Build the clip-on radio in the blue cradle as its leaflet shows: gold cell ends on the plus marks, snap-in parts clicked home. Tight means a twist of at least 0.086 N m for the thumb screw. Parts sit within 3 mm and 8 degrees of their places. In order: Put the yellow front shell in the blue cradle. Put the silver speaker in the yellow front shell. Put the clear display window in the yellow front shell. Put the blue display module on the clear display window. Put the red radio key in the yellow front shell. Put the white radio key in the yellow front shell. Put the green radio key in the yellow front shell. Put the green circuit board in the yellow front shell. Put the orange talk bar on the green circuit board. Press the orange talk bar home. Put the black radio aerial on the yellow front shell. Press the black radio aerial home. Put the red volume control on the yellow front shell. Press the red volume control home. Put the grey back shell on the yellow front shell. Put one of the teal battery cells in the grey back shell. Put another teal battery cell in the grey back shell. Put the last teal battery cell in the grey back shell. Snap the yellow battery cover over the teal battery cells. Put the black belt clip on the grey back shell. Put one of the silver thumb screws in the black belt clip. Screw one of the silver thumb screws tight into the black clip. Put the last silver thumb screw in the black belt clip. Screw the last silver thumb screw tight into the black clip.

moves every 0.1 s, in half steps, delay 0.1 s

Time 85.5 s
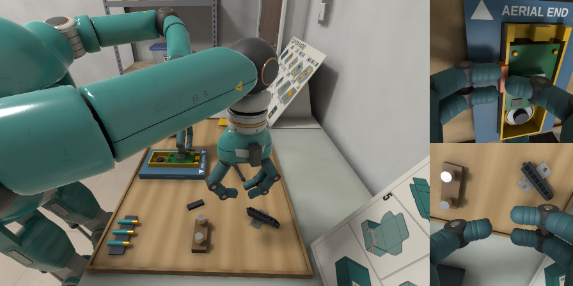C533 R514583328499600500596501529015t500483629i512516630m488516630e455529283 L479602392498597477496477403005t500512629i512491631m488490630e461522474

hold
Li500498500m500499501
L500498500
L500496500e501490496
L500490500500498500500
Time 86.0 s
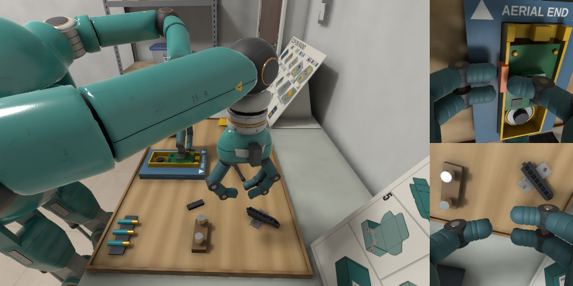C533 R514583328499600500596501529015t500483629i512516630m488516630e455529283 L479602392498597477496477403009t500513629i512488631m488488630e461522474

L500486500502496501500
L498484499504482499500
L496488499506462500500
L494492498508442500500
L492498498512424503500
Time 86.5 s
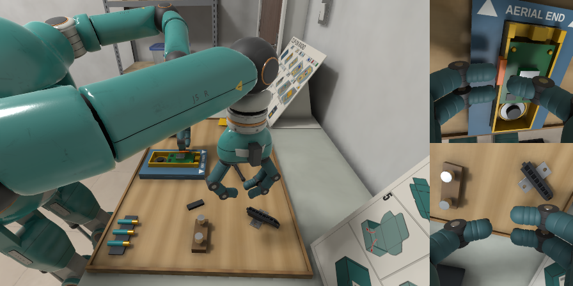C533 R514583328499600500596501529015t500483629i512516630m488516630e455529283 L479599392500598479506479402009t500513629i512488631m488488631e461518473

L490500497513412504500
L491500495513406506500
L493498496510404507500e510488465
L494500498507406510500e507488469
L494500498507412512500
